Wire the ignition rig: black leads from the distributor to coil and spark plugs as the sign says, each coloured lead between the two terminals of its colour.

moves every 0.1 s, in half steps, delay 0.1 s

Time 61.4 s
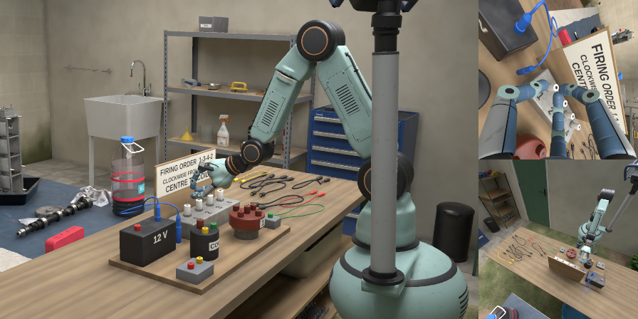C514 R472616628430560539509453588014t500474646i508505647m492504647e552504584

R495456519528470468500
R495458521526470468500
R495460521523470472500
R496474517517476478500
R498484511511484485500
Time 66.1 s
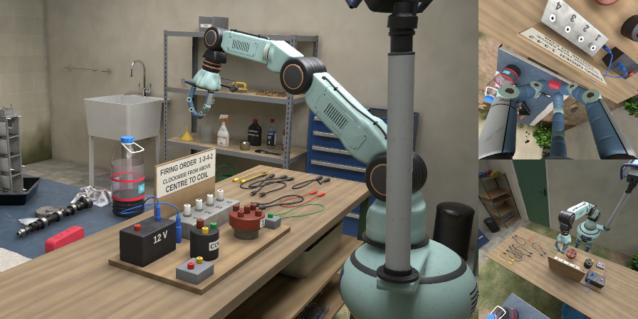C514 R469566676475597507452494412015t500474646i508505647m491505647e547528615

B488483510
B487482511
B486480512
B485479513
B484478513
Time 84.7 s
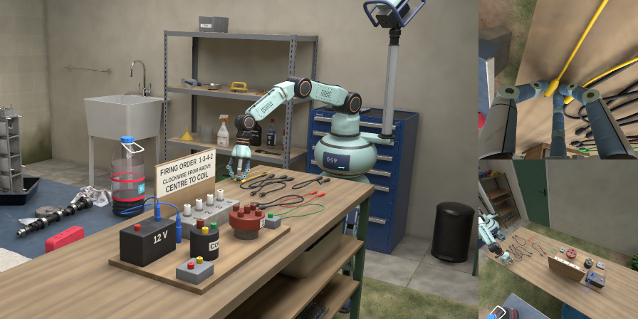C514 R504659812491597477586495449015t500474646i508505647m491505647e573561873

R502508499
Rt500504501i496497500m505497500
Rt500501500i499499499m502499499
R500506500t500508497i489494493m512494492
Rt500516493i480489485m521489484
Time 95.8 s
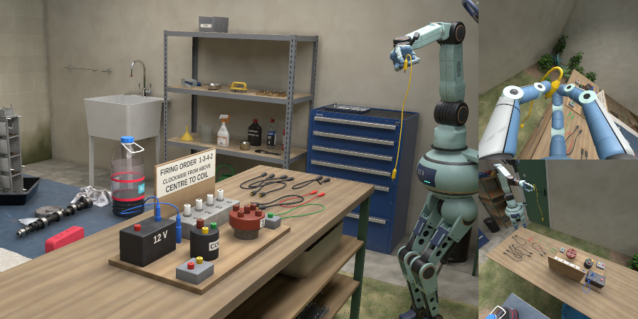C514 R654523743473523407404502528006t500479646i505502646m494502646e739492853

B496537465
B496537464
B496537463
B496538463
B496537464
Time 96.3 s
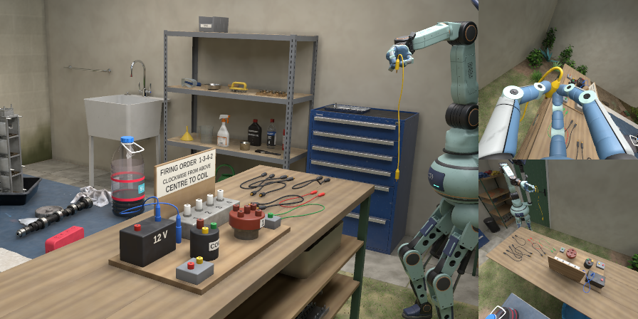C514 R645522738461523411409502541006t500479646i505502646m494502646e745492836

B496536465
B496534467
B496532469
B497530471
B497528473
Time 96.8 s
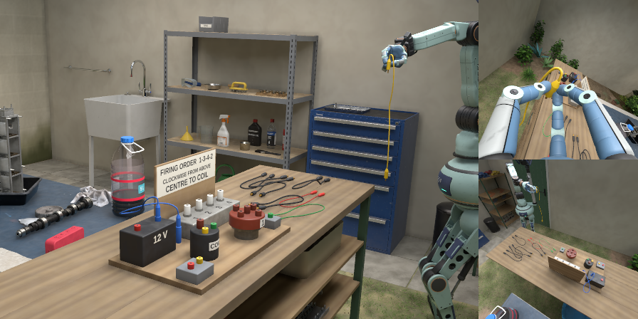C514 R637523734450524417415502552006t500479646i505502646m494502646e748492818

B497524476
B497521480
B498517484
B498513487
B499509491
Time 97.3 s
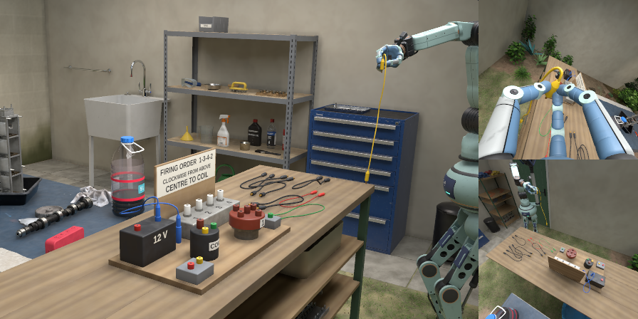C514 R631523733443524421419502559006t500479646i505502646m494502646e749492807

B499505495
hold
B500501500
B501502500
B501504499
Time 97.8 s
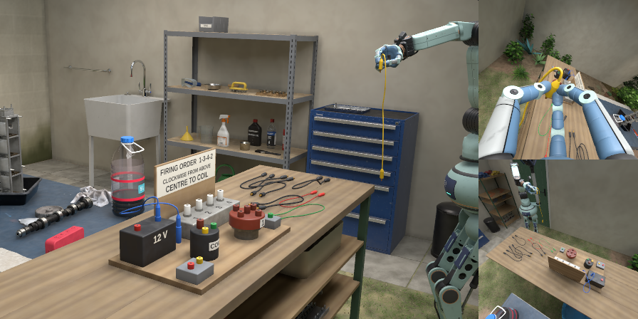C514 R630522733442523422420502560006t500479646i505502646m494502646e749492804

B501505499
B501506499
B502507498
B502509498
B502510498
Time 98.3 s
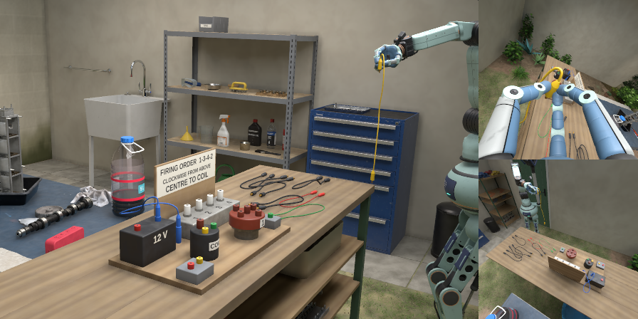C514 R629522730442523422420502561006t500479646i505502646m494502646e748492802

B502511498
B503513497
B503514497
B503515497
B503516497
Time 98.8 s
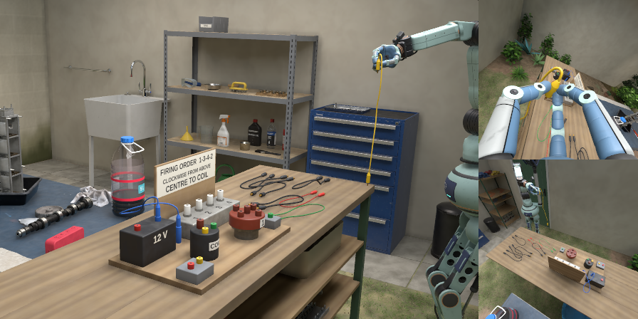C514 R626523725441524423421502561006t500479646i505502646m494502646e745492796

B504517496
B504518496
B504519496
B504521496
B505522495
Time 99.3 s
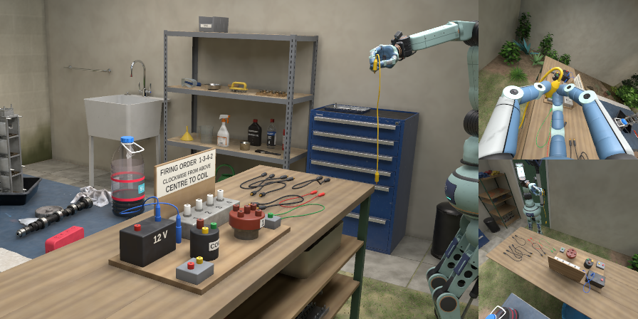C514 R621523717440523424422502562006t500479646i505502646m494502646e742492786

B505523495
B505523495
B506525495
B506526495
B506527494
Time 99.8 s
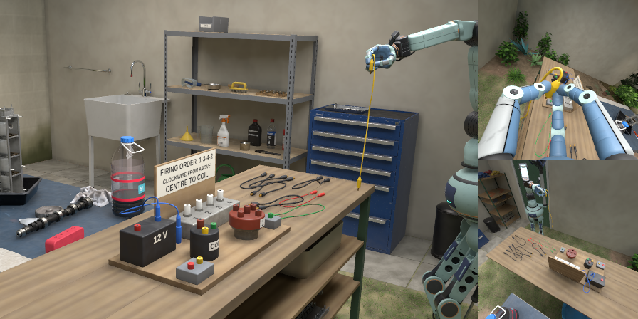C514 R615522708438523425423502564006t500479646i505502646m494502646e737492775

B506528494
B506528494
B506529494
B507531493
B507531493
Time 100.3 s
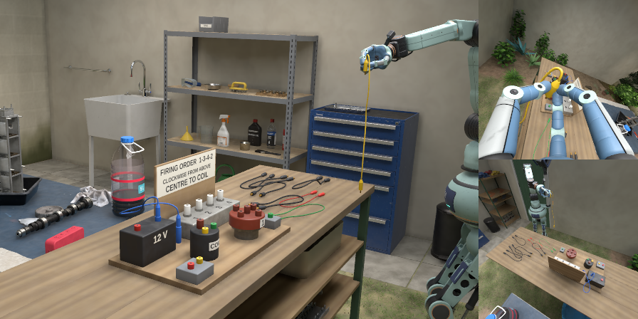C514 R608522696436523426425502566006t500479646i505502646m494502646e731492760

B507532494
B507533493
B507534493
B508535493
B508535493
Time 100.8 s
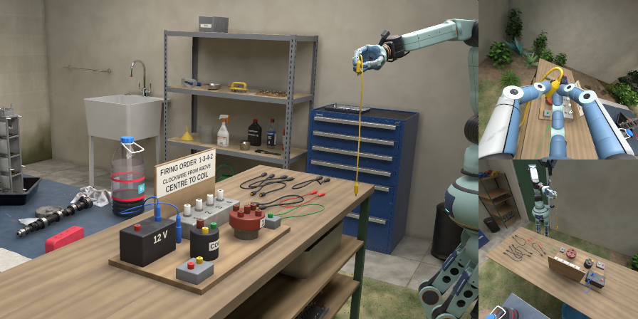C514 R598523683435523428426502568006t500479646i505502646m494502646e724492744

B508536492
B508537492
B508537492
B508537492
B508537492
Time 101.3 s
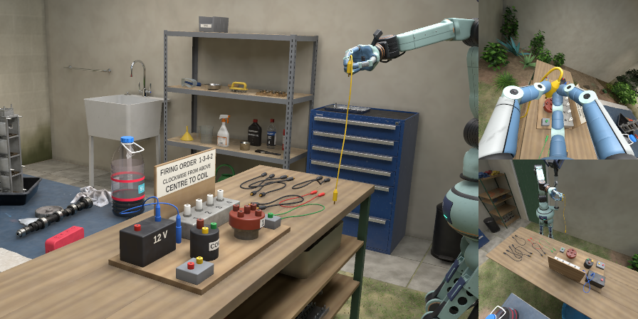C514 R588523668432524430428502570006t500479646i505502646m494502646e715492726

B508538492
B509539492
B509540492
B509539492
B509539492
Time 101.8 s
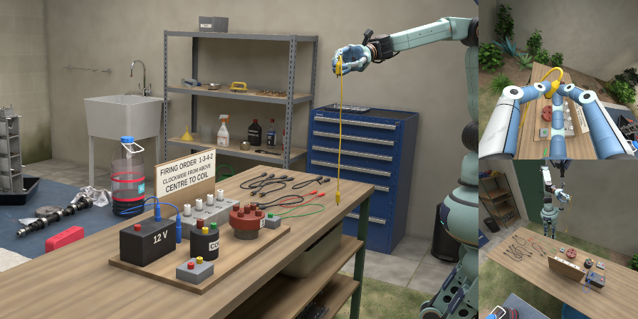C514 R576523653430524432431502572006t500479646i505502646m494502646e705492707

B509540491
B509540491
B509541491
B509541492
B509541492
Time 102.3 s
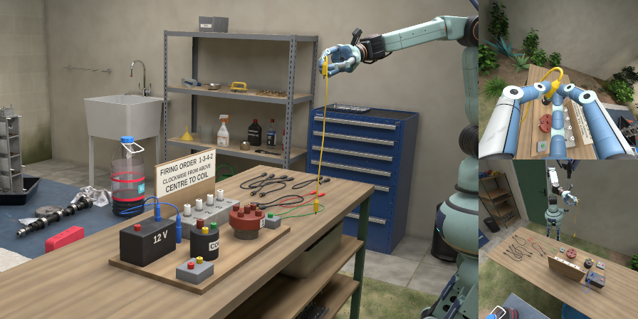C514 R563523638428524435433502574006t500479646i505502646m494502646e694492688

B509542491
B509541491
B509540491
B509541492
B509542491
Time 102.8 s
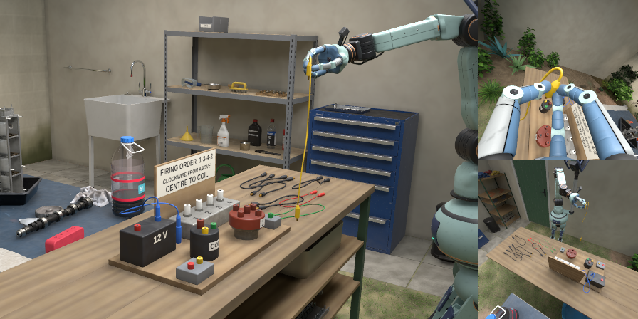C514 R550523623426523437436502577006t500479646i505502646m494502646e682492668

B509541491
B509541491
B509540492
B509540492
B509539492
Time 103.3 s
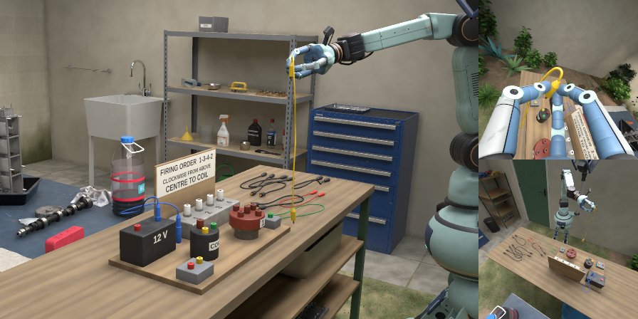C514 R536523609424523439438502579006t500479646i505502646m494502646e670492649

B508539492
B508539492
B509539492
B509538492
B508537492
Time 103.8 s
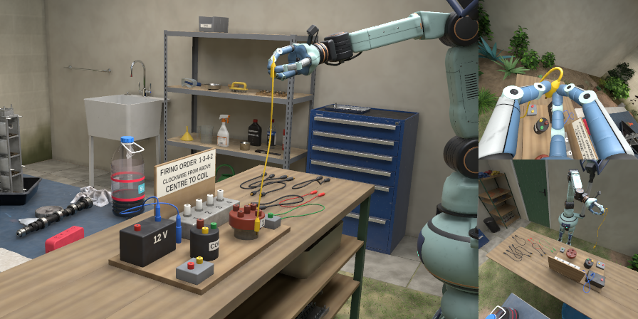C514 R523522595422523442441502580006t500479646i505502646m494502646e658492632

B508537492
B508537492
B508536492
B508535492
B508535493
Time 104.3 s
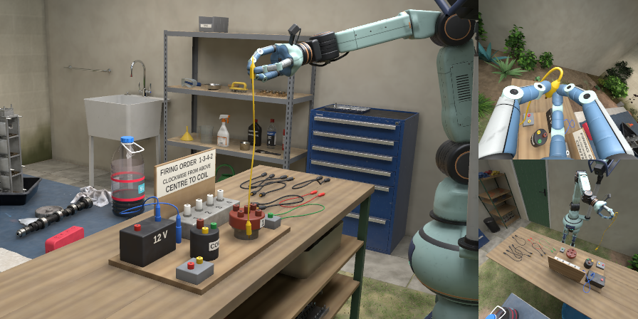C514 R509523583420524444443502582006t500479646i505502646m494502646e645492615

B507534493
B507533493
B507532493
B507531494
B507531494
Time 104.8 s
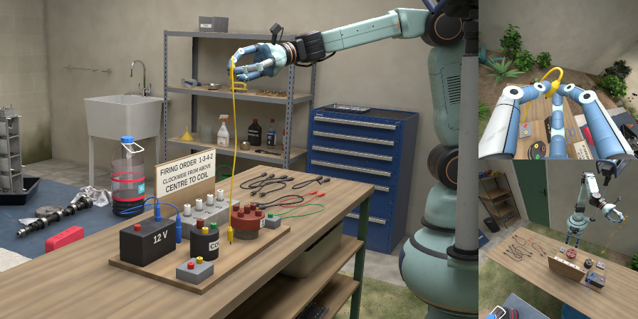C514 R497523572419524446445502584006t500479646i505502646m494502646e634492600

B507530493
B506529493
B506528494
B506527495
B506527495
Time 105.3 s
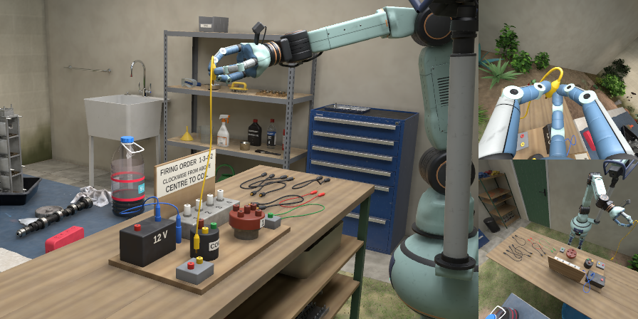C514 R486523563418524448447502585006t500479646i505502646m494502646e623492588

B505526495
B505525494
B505523495
B505522495
B505521496
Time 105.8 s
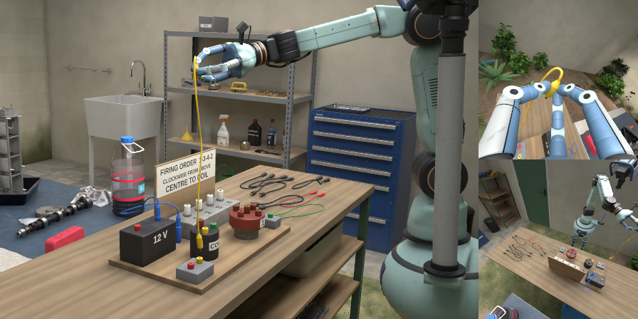C514 R476523555417524450449502586006t500479646i505502646m494502646e614492577

B505520496
B504519496
B504518496
B503517496
B503515497
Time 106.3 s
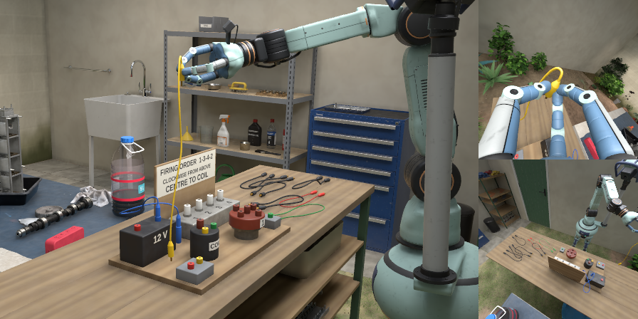C514 R469523550416523451450502587006t500479646i505502646m494502646e606492569

B503514497
B503513497
B503512497
B502511498
B502509498
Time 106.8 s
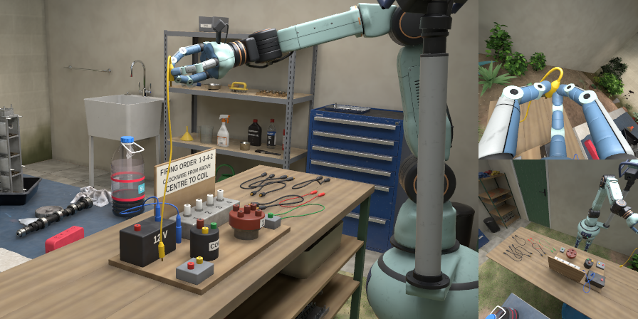C514 R463523546415524452451502587006t500479646i505502646m494502646e601492564

B502508499
B502507499
B501505499
B501504499
B500503499
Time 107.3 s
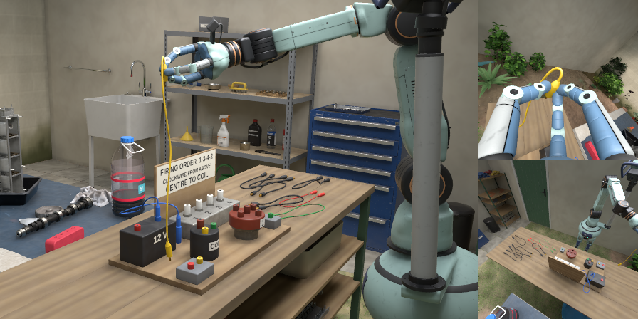C514 R461523544415524453452502588006t500479646i505502646m494502646e598492561

hold
hold
hold
hold
hold
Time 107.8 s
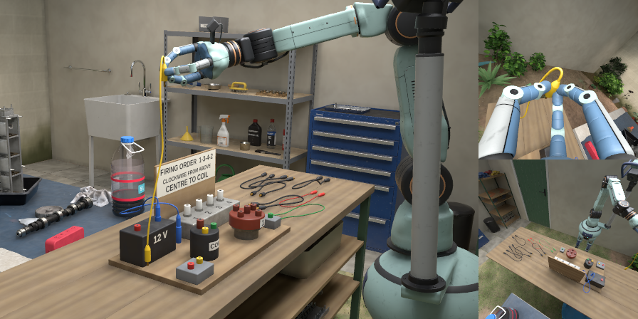C514 R461523544415523453452502588006t500479646i505502646m494502646e598492560

hold
hold
hold
hold
hold
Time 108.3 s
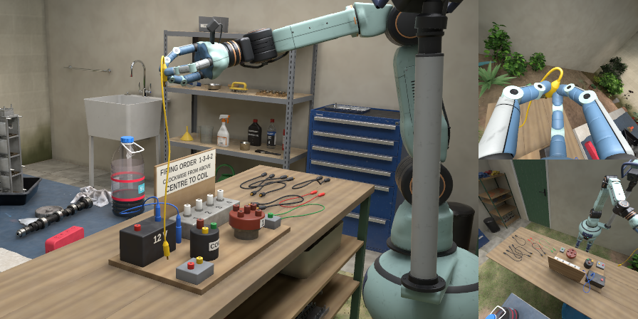C514 R461523544415524453452502588006t500479646i505502646m494502646e598492560

hold
hold
hold
hold
hold
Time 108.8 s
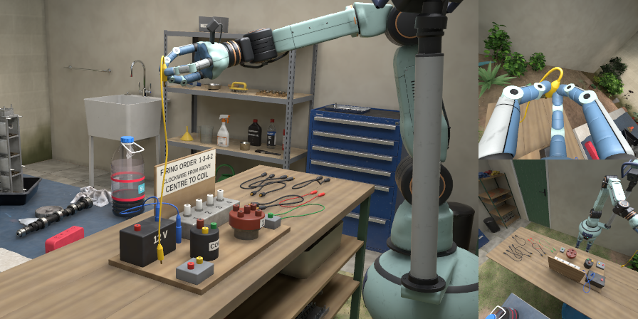C514 R461523544415524453452502588006t500479646i505502646m494502646e598492560

hold
hold
hold
hold
hold
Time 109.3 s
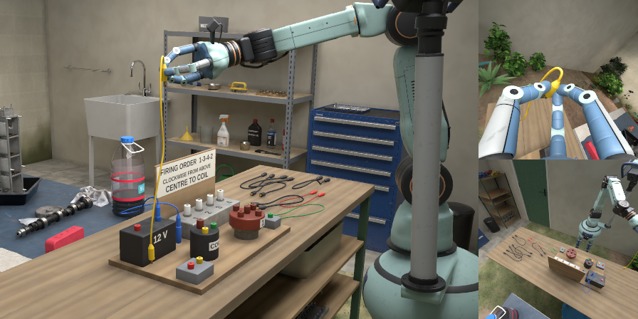C514 R461523544415524453452502588006t500479646i505502646m494502646e598492560

hold
R498520484501494497500
R494544464501488497500
R490568452501482497500
R489582449502478495500
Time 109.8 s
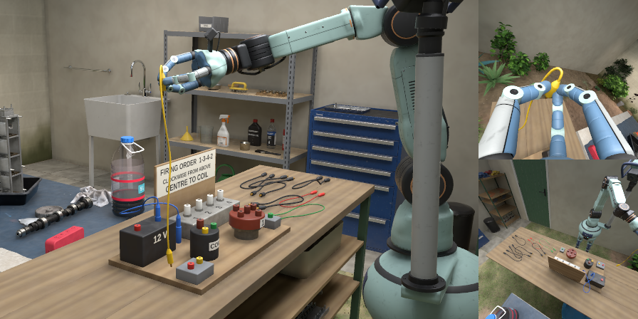C514 R460529538418525448447502585006t500479646i505502646m494502646e595493560

R492596456502480495500
R494602468501480497500
R498602484500484500500
R504606499500488500500
R512602515500490500500
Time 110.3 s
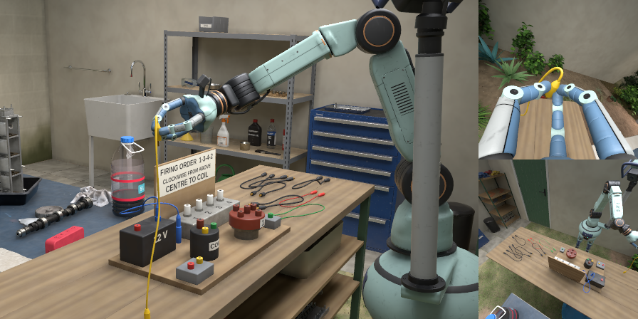C514 R458556529429528435433503574006t500479646i505502646m494502646e580498562

R520600529498494501500
R528596539498500501500
R533590545499502503500
R537586550498506505500
R541584555498508505500
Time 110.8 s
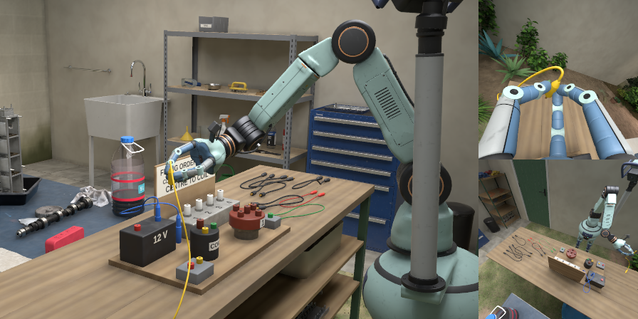C514 R465583539430525433432502573006t500479646i505502646m494502646e569504567

R541582557500512504500
R541582555499514503500
R540582553501514502500
R537586552501514502500
R533590545500514500500
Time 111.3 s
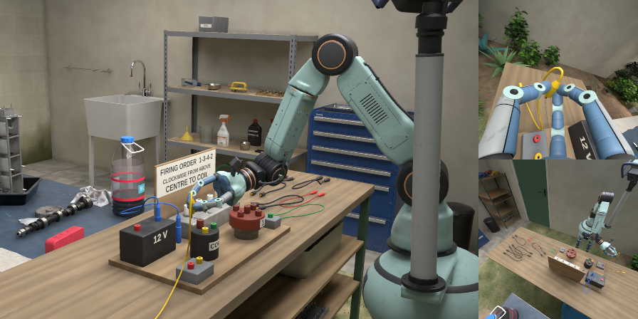C514 R476605554421522442441500581006t500479646i505502646m494502646e560512577

R530592538501514497500
R521586526501510497500
R512580515501506497500
R504566505500504496500
R500546500499502496500
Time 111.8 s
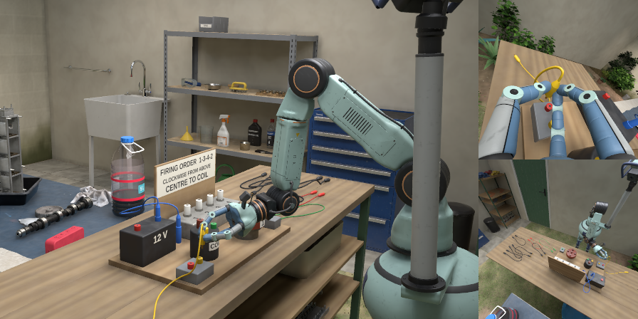C514 R482629562417523450449501586006t500479646i505502646m494502646e548528587

R500524500499500496500
hold
hold
hold
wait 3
R488508496
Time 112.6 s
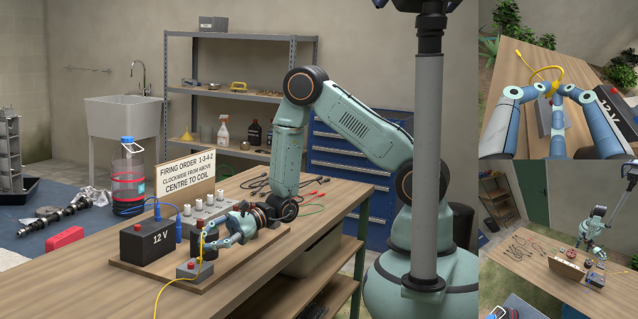C514 R482633562417524450449502586006t500479646i505502646m494502646e545533589

R478516493
R483520496
R493516498503500501500
R498510501
R500504500
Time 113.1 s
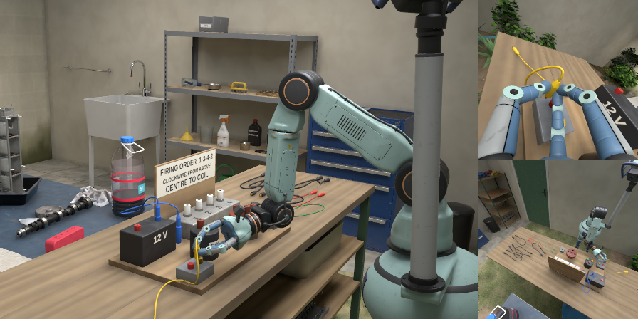C514 R478637561417524450449502586006t500479646i505502646m494502646e542536588

hold
hold
R500502500
R497506499
R496510500497502499500
R498510501
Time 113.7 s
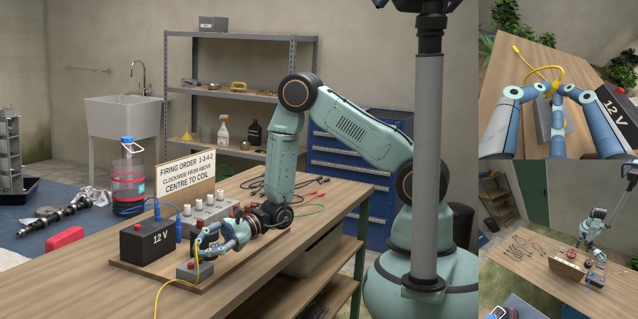C514 R478638561417525450449501586006t500479646i505502646m494502646e542537588

R502512499500500500500
R502510499
R500506500
hold
hold
